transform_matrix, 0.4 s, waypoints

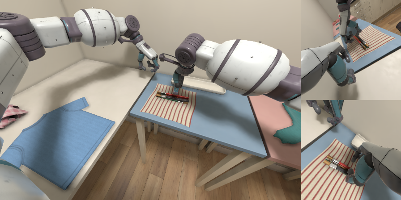R 737 120 45, -25 -4 -97, 96 14 -25, 15, tips 24 33 133, 26 83 135, 9 55 92. L 813 325 81, -1 0 -100, -6 100 1, 15, tips 24 -33 134, 25 -83 135, 9 -54 93. Base. Camera 250 37 440, 65 32 -69, 44 -90 0
right matrix: -0.144 0.958 -0.246 0.737 0.990 0.139 -0.041 0.120 -0.005 -0.250 -0.968 0.045; gripper: 0.015; thumb: 0.024 0.033 0.133; index: 0.026 0.083 0.135; middle: 0.009 0.055 0.092
left matrix: -0.998 -0.061 -0.008 0.813 -0.061 0.998 0.005 0.325 0.007 0.005 -1.000 0.081; gripper: 0.015; thumb: 0.024 -0.033 0.134; index: 0.025 -0.083 0.135; middle: 0.009 -0.054 0.093
base: 0.000 0.000 0.000

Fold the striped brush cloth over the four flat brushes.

right matrix: -0.658 0.738 -0.151 0.773 0.751 0.657 -0.066 0.093 0.050 -0.157 -0.986 0.045; index: 0.026 0.084 0.135
left matrix: -0.998 -0.061 -0.003 0.817 -0.061 0.998 0.002 0.258 0.003 0.002 -1.000 0.031; index: 0.025 -0.084 0.135
